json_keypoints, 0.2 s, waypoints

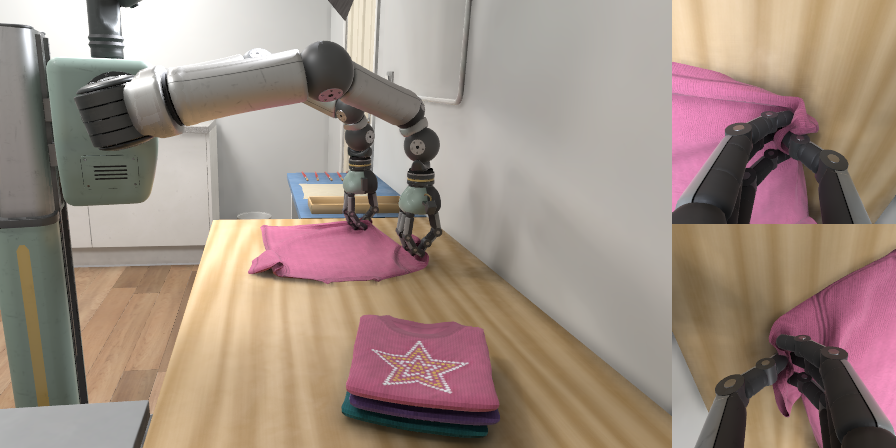R 681 -199 35, 4 -1 -100, -98 17 -4, 0, tips 0 -5 142, 23 1 143, 0 13 147, -23 3 143. L 647 55 29, 5 -1 -100, 98 -17 5, 0, tips 0 4 145, 23 2 144, 0 -13 148, -23 5 143. Base. Camera 103 -1183 398, 34 90 -27, 94 -35 3
{"right": {"points": [675.8, -198.4, 155.2, 691.1, -201.0, 35.8, 671.1, -197.4, 34.9], "thumb": [0.0, -5.2, 142.1], "index": [23.0, 1.3, 143.5], "middle": [0.0, 12.9, 147.2], "ring": [-23.0, 2.8, 143.5]}, "left": {"points": [640.1, 55.4, 148.5, 656.4, 52.9, 29.2, 636.7, 56.3, 28.1], "thumb": [0.0, 4.3, 144.5], "index": [23.0, 1.9, 143.8], "middle": [0.0, -13.4, 148.3], "ring": [-23.0, 5.2, 143.3]}, "base": [0.0, 0.0, 0.000]}

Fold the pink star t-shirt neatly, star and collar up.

{"right": {"points": [666.8, -196.0, 167.2, 686.4, -199.3, 48.4, 666.8, -195.7, 46.7], "thumb": [0.0, 4.4, 137.2], "index": [23.0, 1.2, 143.2], "middle": [0.0, 1.1, 143.2], "ring": [-23.0, 1.6, 142.9]}, "left": {"points": [634.4, 57.7, 153.7, 655.9, 53.0, 35.3, 636.3, 56.5, 33.3], "thumb": [0.0, -11.1, 135.8], "index": [23.0, 4.1, 142.1], "middle": [0.0, 1.8, 142.1], "ring": [-23.0, 6.7, 142.8]}, "base": [0.0, 0.1, 0.000]}
